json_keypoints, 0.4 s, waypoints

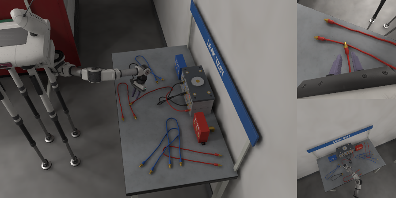R 761 -210 59, -42 -32 -85, -61 79 0, 29. Base. Camera 674 -1556 1621, 9 64 -76, 99 -16 -2
{"arm": {"points": [811.8, -171.3, 160.6, 776.4, -229.0, 58.6, 746.6, -190.4, 58.8]}, "base": [0.0, 0.0, 0.000]}

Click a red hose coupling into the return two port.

{"arm": {"points": [796.0, -184.6, 134.8, 760.7, -241.0, 32.3, 732.5, -205.0, 32.4]}}
